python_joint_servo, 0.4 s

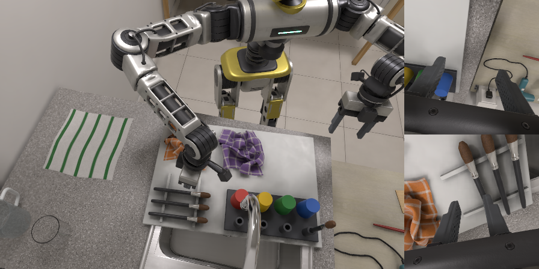R joints 119 58 -125 97 -85 80 -29, 468 -355 275, 7 -14 -99, 89 -43 12, 32. L joints 86 38 -66 117 84 -102 55, 416 111 353, 24 -9 -96, 35 94 0, 72. Torso joints 445. Base. Camera 702 -379 1011, -45 10 -89, 16 99 3
right.servo_j([2.082, 1.011, -2.183, 1.694, -1.479, 1.397, -0.511])
right.gripper.move(0.032)
left.servo_j([1.499, 0.661, -1.146, 2.034, 1.465, -1.788, 0.961])
left.gripper.move(0.072)
torso.move(0.445)
base.move(0.000, 0.000, 0.000)

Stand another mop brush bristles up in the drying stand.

right.servo_j([1.949, 0.857, -2.164, 1.512, -1.516, 1.511, -0.663])
right.gripper.move(0.029)
left.servo_j([1.497, 0.662, -1.147, 2.035, 1.463, -1.785, 0.960])
torso.move(0.446)
